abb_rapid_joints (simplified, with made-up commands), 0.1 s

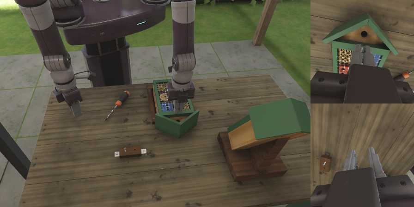R joints 24 21 56 108 -1 -5 60, 275 -285 146, 1 0 -100, -99 -11 0, 27. L joints -18 49 33 81 0 18 -6, 440 66 117, -1 0 -100, -40 -92 0, 7. Torso joints 870. Base. Camera 911 -325 763, -60 36 -71, 52 86 0
T_ROB_R: MoveAbsJ [24.1,20.9,56.0,107.7,-0.5,-5.0,60.1], v10, fine, tool0;
T_ROB_R: g_MoveTo 27.0;
T_ROB_L: MoveAbsJ [-17.7,48.8,32.6,80.5,0.5,18.4,-6.3], v10, fine, tool0;
T_ROB_L: g_MoveTo 7.5;
Set_torso [869.6];
Set_base [0.0,0.0,0.0];

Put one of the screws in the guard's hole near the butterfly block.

T_ROB_L: MoveAbsJ [-17.7,49.0,32.6,80.4,0.5,18.3,-6.3], v10, fine, tool0;
T_ROB_L: g_MoveTo 6.8;
